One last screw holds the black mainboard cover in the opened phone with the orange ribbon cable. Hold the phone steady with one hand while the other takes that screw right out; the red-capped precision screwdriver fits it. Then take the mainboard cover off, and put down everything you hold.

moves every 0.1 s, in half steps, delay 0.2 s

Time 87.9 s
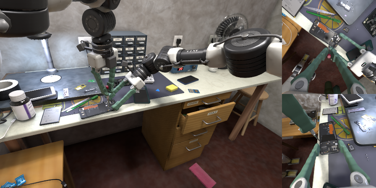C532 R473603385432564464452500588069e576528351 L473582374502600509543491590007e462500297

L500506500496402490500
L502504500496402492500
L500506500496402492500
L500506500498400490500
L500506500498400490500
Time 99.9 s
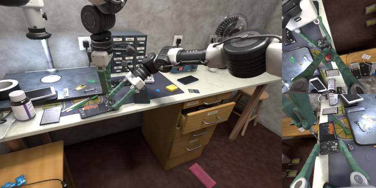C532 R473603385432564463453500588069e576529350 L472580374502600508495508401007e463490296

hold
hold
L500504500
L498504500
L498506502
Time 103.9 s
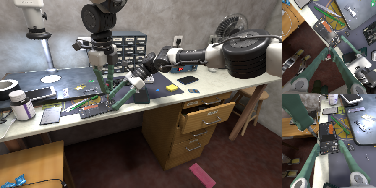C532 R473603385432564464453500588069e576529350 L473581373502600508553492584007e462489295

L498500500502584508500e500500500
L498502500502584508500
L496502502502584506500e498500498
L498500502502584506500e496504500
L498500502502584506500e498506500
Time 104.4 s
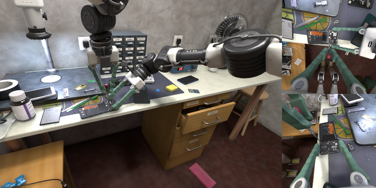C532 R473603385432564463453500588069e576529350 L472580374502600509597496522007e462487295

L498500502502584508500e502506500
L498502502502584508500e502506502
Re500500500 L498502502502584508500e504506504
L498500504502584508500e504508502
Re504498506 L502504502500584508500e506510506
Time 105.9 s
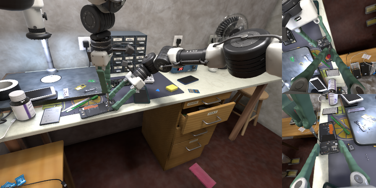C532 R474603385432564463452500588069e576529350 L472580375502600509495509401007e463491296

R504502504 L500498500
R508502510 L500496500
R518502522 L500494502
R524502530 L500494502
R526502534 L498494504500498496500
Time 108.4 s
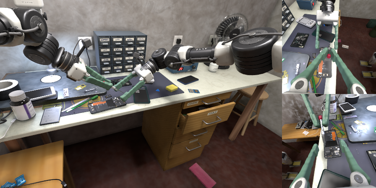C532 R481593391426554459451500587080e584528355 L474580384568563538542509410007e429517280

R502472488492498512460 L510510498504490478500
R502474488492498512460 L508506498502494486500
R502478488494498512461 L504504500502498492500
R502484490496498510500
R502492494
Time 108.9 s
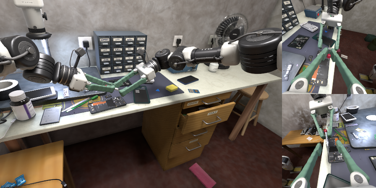C532 R481585387422542454450500586047e591528357 L477582384575547546551504414007e423531272

R500496498498500502500
hold
hold
R500502500500500500472
hold
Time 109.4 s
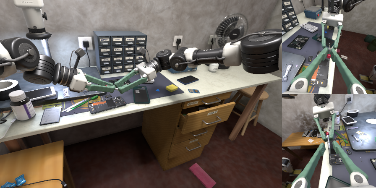C532 R481584386420539453449500586028e593528358 L477582384576547546550504414007e423532272

R500500500
hold
hold
hold
hold
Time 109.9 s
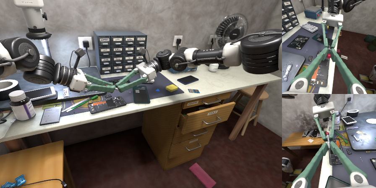C532 R481584386420539453449500586008e593528358 L477582384576547546550504414007e423532272

hold
hold
hold
hold
hold
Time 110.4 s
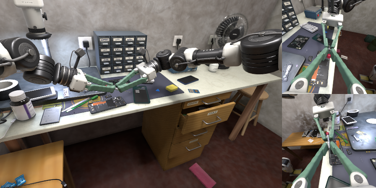C532 R481584386420539453449500586008e593528358 L477582384576547546550504414007e423532272

hold
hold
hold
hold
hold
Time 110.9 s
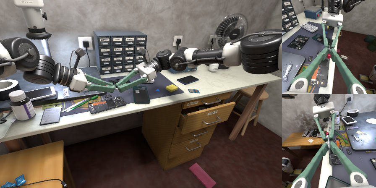C532 R481584386420539453449500586008e593528358 L477582384576547546550504414007e423532272

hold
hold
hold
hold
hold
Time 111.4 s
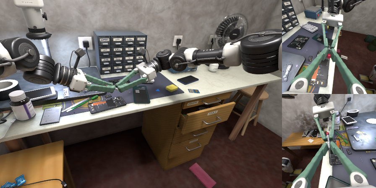C532 R481584386420539453449500586008e593528358 L477582384576547546550504414007e423532272

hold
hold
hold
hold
L500500500500500500540
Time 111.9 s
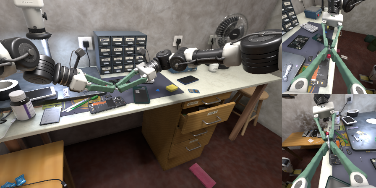C532 R481584386420539453449500586008e593528358 L477582384576547546550504414007e423532272

L500500500500500500540
L500500500500500500540
L500500500500500500540
L500500500500500500535
hold
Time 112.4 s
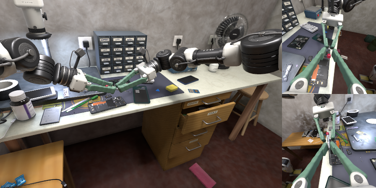C532 R481584386420539453449500586008e593528358 L477582384576547546550504414035e423532272

hold
hold
hold
hold
hold
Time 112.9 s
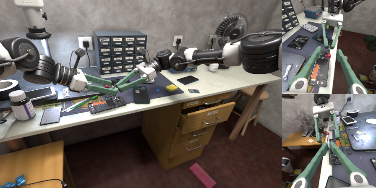C532 R481584386420539453449500586008e593528358 L477582384576547546550504414056e423532272

L498498498
L486492490
L462478478
L452472473
R500502498500500498500 L468482480
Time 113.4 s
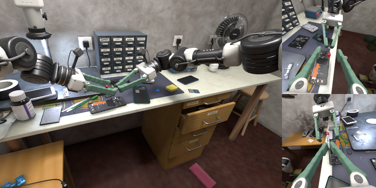C532 R481584386420538453449500586008e593528358 L473580382575547546550504414056e421531269

R500508494502502494500 L488498492498500502500
R500520488508504486500 L498504502494500508500
R504532482512504478500 L498508506490500514500
R506542476516506472500 L498514510488502520500
R508548474518506468500 L496518510484502522500
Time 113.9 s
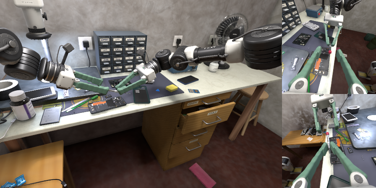C532 R481588384424548457451501587008e595522360 L468578380573552545550503414056e419526269

R510550476518506468500 L496518512482500524500
R510544480516506470500 L496520512482500526500
R508534484512506478500e484474496 L496520510482500526500
R506526490508504486500e492494498 L496518510484500526500
R504522496 L494518510484500526500
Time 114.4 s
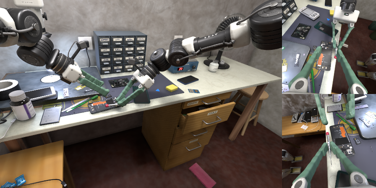C532 R483599378437571470457500590008e592509359 L467584382560573534549501413056e431515281

R500520500 L494518510484500524500
R498516500 L496514508486500520500
R500512500 L498508506492500514500
R500506498e504512502 L498502504496500508500
R500502498500500500510
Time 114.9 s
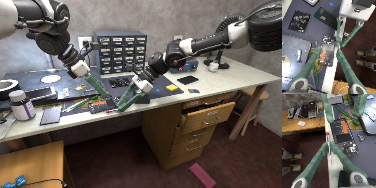C532 R484605378438573471457500590008e591511359 L466587385545586525549500413056e448508292

R500500500500500500505
hold
hold
hold
L502500500
hold
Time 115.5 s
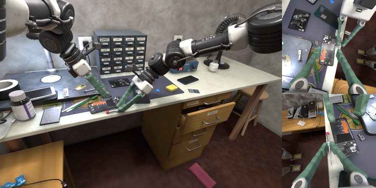C532 R484605377438573471457500590008e591513359 L466587385544587524549500413056e449508293

L500500500
hold
hold
hold
hold
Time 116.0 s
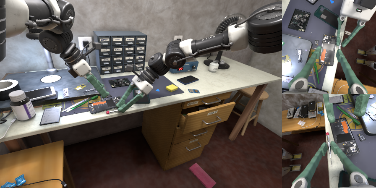C532 R484605377438573471457500590013e591513359 L466587385544587524549500413056e449508293

hold
hold
R500490500 L500506500
R500480502 L500514500
R498474506500500498500 L500524500
R496478514500498496540 L500530500
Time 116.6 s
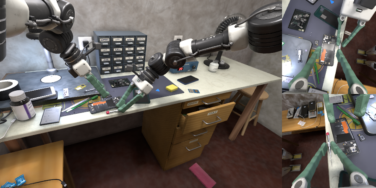C532 R484603377438573471457500590013e592511359 L466588385544587524549500413056e449509293

R490486534502496494540 L500530500
R485496554504496492540 L500526500
R483502558504496492540 L500526500
R485504552504498494540 L500530500
R490506538504498496539 L500528500
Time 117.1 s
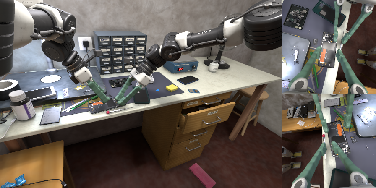C532 R482599386443577471455500589032e580514354 L466595385544587524549500413056e450513294

R496510520 L500522500
R498514506 L500518500
R498514502 L500516500
R500512500 L500512500
R500508500 L500508502
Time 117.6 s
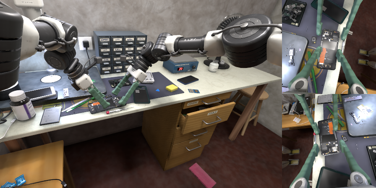C532 R480601393445578471453500589078e572521349 L466601385544587524549500413056e451516294

hold
hold
hold
R500500502500500498488
hold
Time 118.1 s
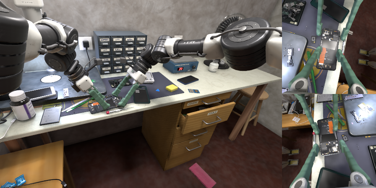C532 R480603392445578471454500589078e571523349 L466603385544587524549500413056e451517294

hold
hold
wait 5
R500498500
R500496500
R500494500
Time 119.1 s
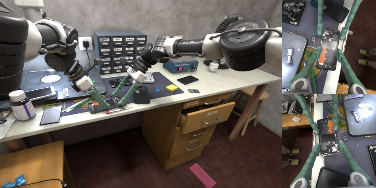C532 R480603393446579472454500589068e571523348 L466603385544587524549500413056e451517294

R498490500
R500490500
R500494500
R500496502
hold
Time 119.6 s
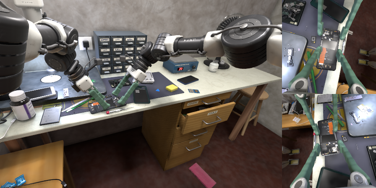C532 R480601392446579471454500589066e572520349 L466602385544587524549500413056e452517294

hold
L500502500
hold
hold
hold
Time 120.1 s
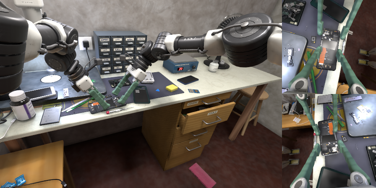C532 R480600393446579471454500589066e571520349 L466602385544587524549500413056e451517294

hold
R500500500500500500512
hold
hold
hold
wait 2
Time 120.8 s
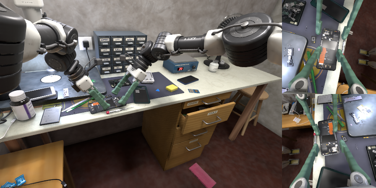C532 R480600393446579471454500589078e572520349 L466602385544587524549500413056e451517294

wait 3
R500504500
R500510502
R500514502
R500514500
R500510502
R500506502
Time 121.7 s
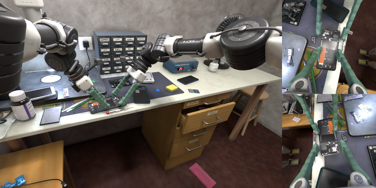C532 R480603393446579471454500589078e571523348 L466602385544587524549500413056e451517294

hold
hold
R500500500500500500486
hold
hold
hold
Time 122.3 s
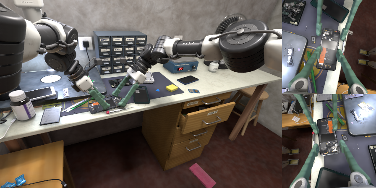C532 R480603393446579471454500589074e570524348 L466602385544587524549500413056e451517294

hold
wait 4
R500498500
R500496500
R500492500
R500488500
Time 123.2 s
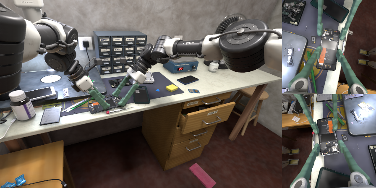C532 R480603393446579471454500589069e571523348 L466602385544587524549500413056e451517294

R500486500 L500502502
R500488500
hold
R500496502
hold
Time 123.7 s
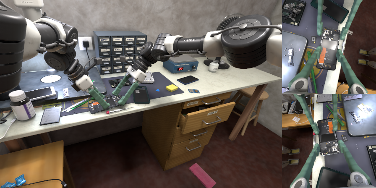C532 R480601393446579472454500589070e571521349 L466602385544587524548500413056e451516294

hold
R500498500
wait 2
R500500500
R500502500
R500506500
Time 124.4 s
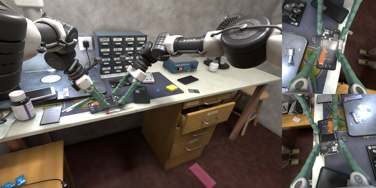C532 R480601393446579472454500589069e571521349 L466602385544587524549500413056e451516294

R502512500
R500512500
R500506502500502500510
R500504502500502500505 L500506500
L500508500
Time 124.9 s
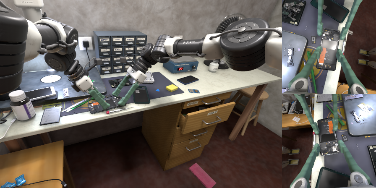C532 R480603393445579471454500589070e571523348 L466602385544587524549500413056e451517294

R500502500 L500510500
hold
hold
hold
R500500502500500500488
hold
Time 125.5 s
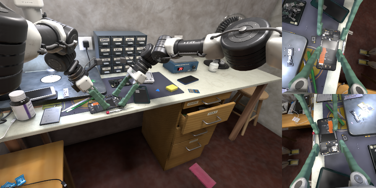C532 R480603393445579472454500589075e571523349 L466603385544587524549500413056e451517294

hold
R498502500
hold
R500502500500500498504
hold
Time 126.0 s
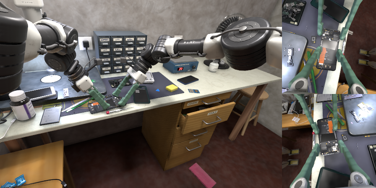C532 R480603393445579472454500589069e571523349 L466603385544587524549500413056e451517294

R500502502500500500500
hold
hold
hold
hold
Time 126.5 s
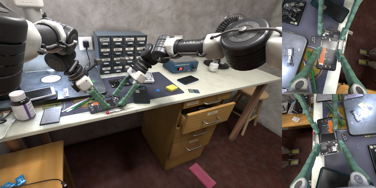C532 R480603393445579472454500589069e571523348 L466603385544587524549500413056e451517294

hold
hold
R498502502
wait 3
R500500502
R498498502
R498494502
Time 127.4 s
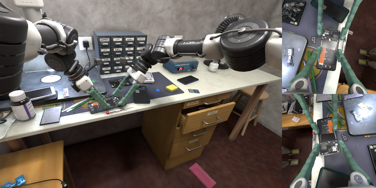C532 R480603393445579472454500589069e571523348 L466603385544587524549500413056e451517294

R500492502
R500490502
R500494500
R498498498
R498500500
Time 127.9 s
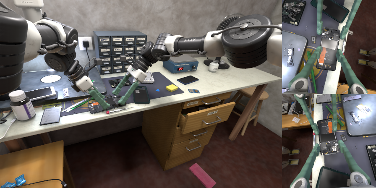C532 R480601393445579472454500589069e572521349 L466603385544587524549500413056e451517294

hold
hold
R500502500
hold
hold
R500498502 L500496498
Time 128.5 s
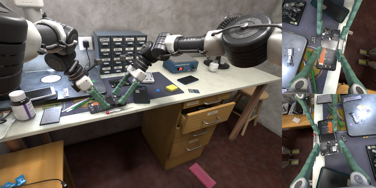C532 R480601393445579472454500589069e572521349 L466603385544587524549500413056e451517294

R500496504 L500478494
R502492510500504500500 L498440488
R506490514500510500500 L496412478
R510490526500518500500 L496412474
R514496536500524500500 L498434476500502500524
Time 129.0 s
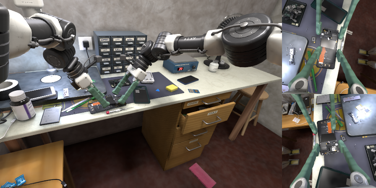C532 R480600394445579473456500590070e573519350 L466594383543587524549500413056e443510290

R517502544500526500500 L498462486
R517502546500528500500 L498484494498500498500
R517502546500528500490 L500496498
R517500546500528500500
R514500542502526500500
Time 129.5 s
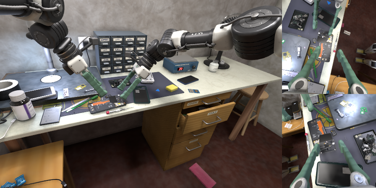C532 R484599403441579484475500597070e579516354 L465582379544587524549500413067e437504286

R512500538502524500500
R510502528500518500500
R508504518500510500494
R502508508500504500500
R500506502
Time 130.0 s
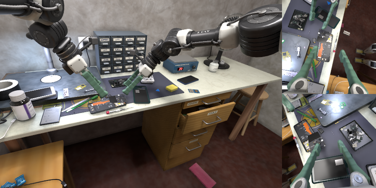C532 R488599414439579499498500600060e584515356 L465582379544587524549500413080e438504286

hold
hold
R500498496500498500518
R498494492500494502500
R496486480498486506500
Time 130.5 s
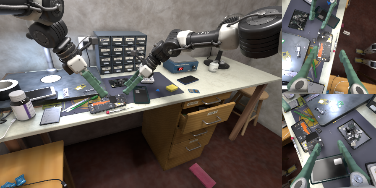C532 R488600415439579499499500600065e584516356 L465582379544587524549500413080e438504286

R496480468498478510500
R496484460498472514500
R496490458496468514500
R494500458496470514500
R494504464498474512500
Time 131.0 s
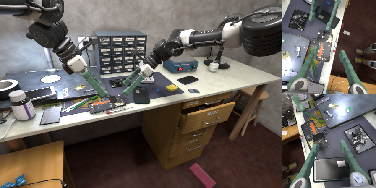C532 R487596407434574487481500598080e587516357 L465582379544587524549500413080e438504286

R498506476498484508500
R498504488498492504500
hold
hold
hold
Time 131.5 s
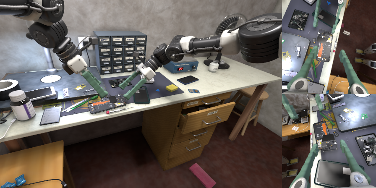C532 R486597401432568474465500594080e586520357 L465582379544587524549500413080e438504286

hold
hold
R502500498
hold
R500498500
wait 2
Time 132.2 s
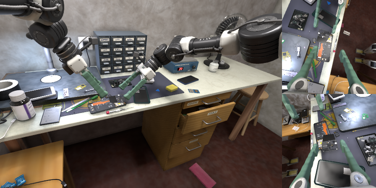C532 R486597400432568474465500594080e587520357 L465582379544587524549500413080e438504286

hold
R500502500
R500506500
R500512498
R500518498500498500500
R500522500
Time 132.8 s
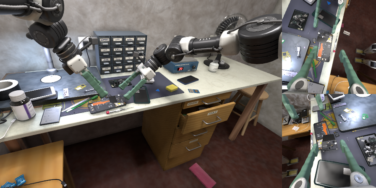C532 R486598400432568474465500594080e587521357 L465582379544587524549500413080e438504286

R500522500
R500516500
R498512500
hold
R500502500
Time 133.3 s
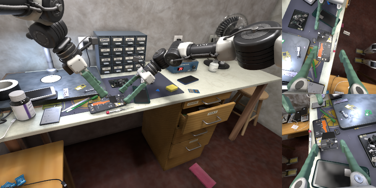C532 R486603400432568474464500593080e584525355 L465582379544587524549500413080e438504286

hold
R500500500500500500483
hold
hold
hold
